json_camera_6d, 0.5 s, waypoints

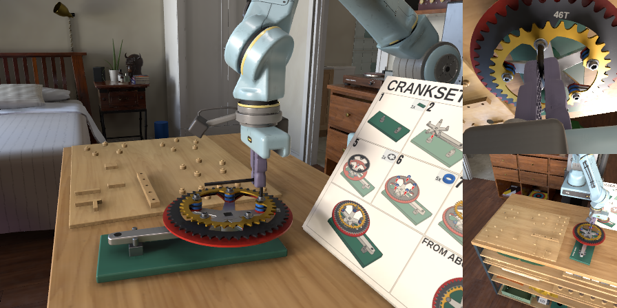R 42 37 618, 1 96 28, 26 27 -93, 4. Base. Camera 1156, 1 -96 -29
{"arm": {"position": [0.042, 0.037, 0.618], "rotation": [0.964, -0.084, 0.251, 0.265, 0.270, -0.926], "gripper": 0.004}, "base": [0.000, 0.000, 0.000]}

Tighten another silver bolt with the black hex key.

{"arm": {"position": [0.045, 0.035, 0.622], "rotation": [0.787, 0.170, -0.593, -0.617, 0.216, -0.757], "gripper": 0.000}, "base": [0.000, 0.000, 0.000]}
